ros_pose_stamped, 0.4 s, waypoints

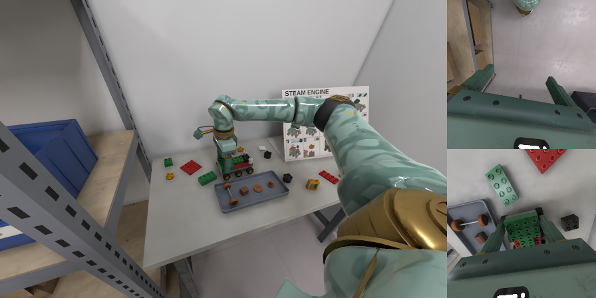R 524 -347 50, 0 0 -100, 92 -39 0, 72. L 225 463 152, 0 -1 -100, -86 50 0, 110. Base. Head -42 36. Camera 205 -58 428, 60 -54 -59, -67 -74 0
right_pose: {position: {x: 0.5244, y: -0.3466, z: 0.0502}, orientation: {x: 0.833, y: 0.553, z: -0.002, w: 0.000}}
right_gripper: {position: 0.0724}
left_pose: {position: {x: 0.2248, y: 0.4634, z: 0.1525}, orientation: {x: 0.498, y: -0.867, z: 0.002, w: 0.004}}
left_gripper: {position: 0.1100}
base: {forward: 0.0000, left: 0.0000, turn_left: 0.000}
head: {pan: -0.733, tilt: 0.627}

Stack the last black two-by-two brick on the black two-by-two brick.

right_pose: {position: {x: 0.5267, y: -0.3480, z: 0.0640}, orientation: {x: 0.832, y: 0.555, z: -0.002, w: 0.000}}
left_pose: {position: {x: 0.2250, y: 0.4632, z: 0.1521}, orientation: {x: 0.498, y: -0.867, z: 0.002, w: 0.004}}
base: {forward: 0.0000, left: 0.0001, turn_left: 0.000}
head: {pan: -0.733, tilt: 0.626}
